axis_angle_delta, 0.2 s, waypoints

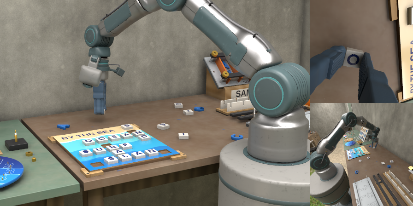R 679 98 48, -12 12 -99, -69 70 17, 28. Base. Camera -692 1090 528, 71 -65 -26, -67 -74 0

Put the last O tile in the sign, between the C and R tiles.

position: -3.4 2.4 0.9; rotation: 0.00 0.00 -1.00 9.0; gripper: 0.0
base: 0.0 0.0 0.0
